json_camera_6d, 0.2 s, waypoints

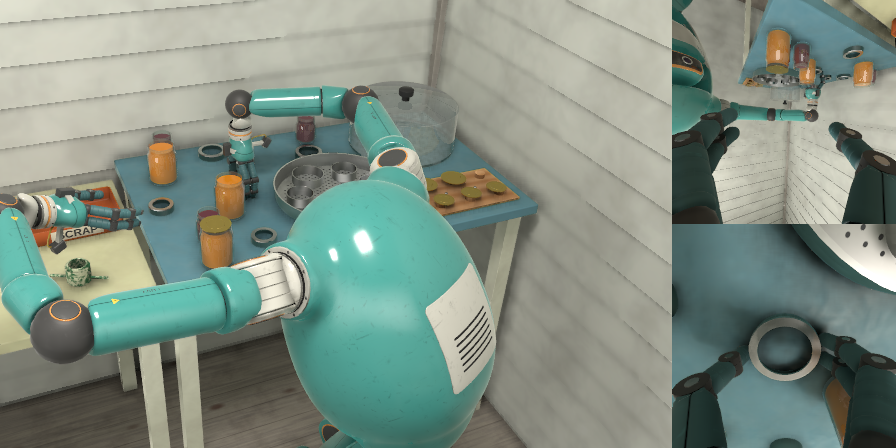R -250 -102 2017, -5 83 56, 51 50 -70, 73, tips 0 -45 146, 12 45 147, -12 44 147. L -430 -35 1484, 59 -9 81, -77 -38 52, 101, tips 0 60 146, 12 -58 147, -12 -58 147. Base. Camera 1058, 5 -83 -55
{"right": {"position": [-0.250, -0.102, 2.017], "rotation": [0.860, -0.245, 0.449, 0.508, 0.503, -0.699], "gripper": 0.073, "thumb": [0.000, -0.045, 0.146], "index": [0.012, 0.045, 0.147], "middle": [-0.012, 0.044, 0.147]}, "left": {"position": [-0.430, -0.035, 1.484], "rotation": [-0.264, 0.920, 0.290, -0.766, -0.382, 0.516], "gripper": 0.101, "thumb": [0.000, 0.060, 0.146], "index": [0.012, -0.058, 0.147], "middle": [-0.012, -0.058, 0.147]}, "base": [0.000, 0.000, 0.000]}

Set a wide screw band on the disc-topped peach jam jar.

{"right": {"position": [-0.252, -0.102, 2.017], "rotation": [0.866, -0.239, 0.438, 0.497, 0.503, -0.707], "gripper": 0.056, "thumb": [0.000, -0.032, 0.144], "index": [0.012, 0.031, 0.146], "middle": [-0.012, 0.032, 0.146]}, "left": {"position": [-0.429, -0.035, 1.484], "rotation": [-0.270, 0.919, 0.289, -0.767, -0.386, 0.513], "gripper": 0.102, "thumb": [0.000, 0.061, 0.146], "index": [0.012, -0.058, 0.146], "middle": [-0.012, -0.058, 0.146]}, "base": [0.000, 0.000, 0.000]}
